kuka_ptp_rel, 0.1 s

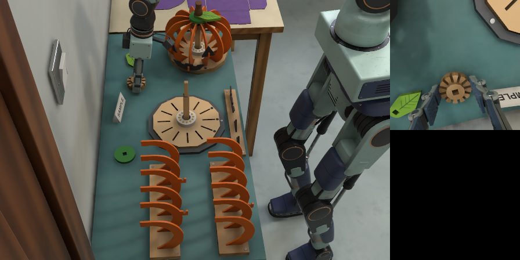R joints 16 60 -5 84 12 28 -21, 602 -192 825, 15 -2 -99, 13 99 0, 55. Torso joints 439. Base. Camera 641 892 1848, -13 -63 -76, -98 19 1

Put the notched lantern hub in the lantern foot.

PTP_REL {A1 -0.66, A2 -1.22, A3 -0.98, A4 0.68, A5 1.34, A6 0.70, A7 -0.92}
GRIP(44.6)
SET_torso({t1 1.7})
